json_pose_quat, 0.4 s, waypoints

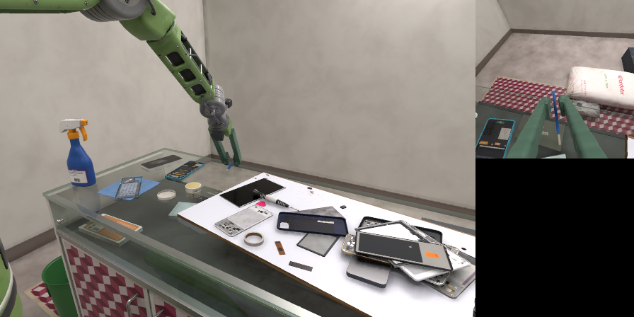R 963 71 25, 58 21 -79, 33 -94 0, 20. Camera 95 -535 421, 78 52 -35, 55 -84 -2
{"arm": {"position": [0.963, 0.071, 0.025], "rotation": [0.056, -0.932, -0.159, -0.320], "gripper": 0.020}}

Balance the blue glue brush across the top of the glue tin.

{"arm": {"position": [0.976, 0.076, 0.029], "rotation": [0.052, -0.933, -0.151, -0.323]}}
